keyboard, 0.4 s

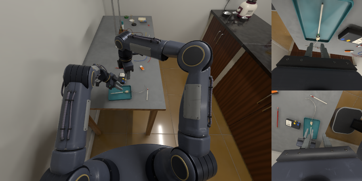R -53 516 502, -1 100 3, 35 3 -94, 38. L -111 688 542, 62 78 3, -9 3 100, 26. Camera 767, 0 80 60, 100 0 0

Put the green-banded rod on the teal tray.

L> a15 r47
